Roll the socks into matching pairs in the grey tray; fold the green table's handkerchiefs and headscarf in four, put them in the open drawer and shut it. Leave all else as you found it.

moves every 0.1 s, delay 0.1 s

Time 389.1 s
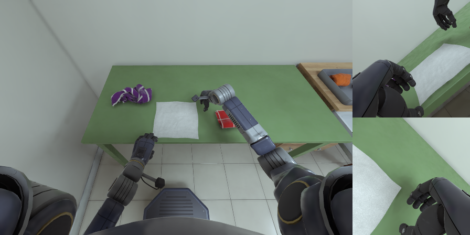C555 R539651373500600500487500599037t515521624i521573625m504572625r487573622l472575609e585616282 L475648311509589546483546413039t515480624i521426626m504426626r488426621l472424609e434610192 E500556

Re485510495
Re481512494
Re480512494
Re480511494
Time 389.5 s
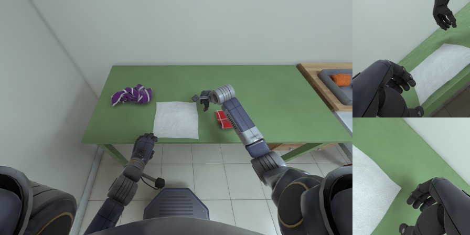C555 R539651373500600500487500599037t515521624i521573625m504572625r487573622l472575609e580620281 L475648311509589546483547413039t515480624i521426626m504426626r488426621l472424609e435610193 E500556

Re480509495
Re481507496
Re482506496
R499500493502500500500t500492500i500508500m500509500r500508500l500508500 L499501501501500500500t500508500i500492500m500492500r500492500l501494500
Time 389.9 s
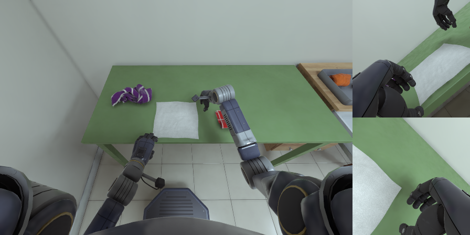C555 R539651373500600500487500599037t515521624i521573625m504572625r487573622l472575609e571624278 L475648311509589546483547413039t515480624i521426626m504426626r488426621l472424609e435610193 E500556

R496500482505500501500t500483500i500517500m500517500r500514500l500516499e489513476 L498502504503500499500t500516500i500484500m500484500r500485500l500484499
R494499474507499501500t500484500i500516500m500516500r500515500l500515499 L498503507504500499500t500516500i500485500m500485500r500485500l500485499
R492500469509499501500m500510500r500511500 L498505508504500499500
R492500467510499501500t500496500 L498506509505500499500r500496500
